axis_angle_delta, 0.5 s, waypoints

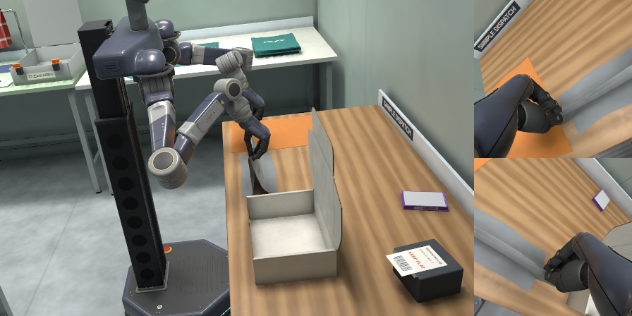R 360 -268 143, -25 1 -97, 97 -3 -25, 0, tips 14 40 124, 21 51 126, 3 49 126, -12 47 121, -28 49 109. L 366 -38 143, -26 1 -97, -97 3 26, 0, tips 16 -38 125, 21 -52 126, 5 -51 126, -12 -47 122, -28 -49 109. Base. Camera 312 -1643 860, 0 88 -47, 99 -5 -10

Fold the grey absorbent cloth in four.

right position: -7.1 0.1 6.1; rotation: 0.01 1.00 0.03 9.7; thumb: 0.5 3.5 -1.9; index: -0.2 -2.1 -1.0; middle: 0.2 -1.0 -0.7; ring: 0.0 0.0 0.0; little: 0.0 0.0 0.0
left position: -6.9 0.2 6.1; rotation: 0.04 1.00 0.00 9.3; thumb: 0.5 -3.9 -2.1; index: -0.2 2.2 -1.0; middle: 0.0 1.1 -0.7; little: 0.0 0.0 0.0
base: 0.0 0.0 0.0
